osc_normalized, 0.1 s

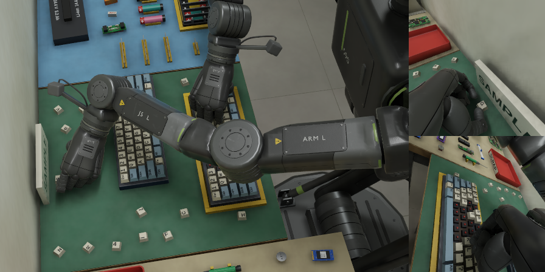R 347 -41 54, 0 0 -100, 49 87 0, 0, tips 21 44 80, 18 48 124, 6 44 74, -10 41 66, -23 39 60. L 694 23 14, 49 -11 -87, -22 -97 0, 9, tips 17 -30 107, 18 -64 108, 6 -44 74, -9 -40 66, -21 -39 59. Base. Camera 499 738 1115, -9 -57 -82, -99 17 -1

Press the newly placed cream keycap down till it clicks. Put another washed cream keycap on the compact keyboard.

[-0.002, -0.001, -0.033, 0.000, 0.000, 0.000, 1.00, 0.000, 0.000, 0.000, 0.000, 0.000, 0.000, 0.000, 0.000, 0.000, 0.000, 0.000, 0.000, 0.000, 0.000, 0.000, 0.014, 0.001, -0.023, 0.000, 0.000, 0.000, 0.82, 0.000, 0.000, 0.000, 0.000, 0.000, 0.000, 0.000, 0.000, 0.000, 0.000, 0.000, 0.000, 0.000, 0.000, 0.000, 0.000, 0.000, 0.000]
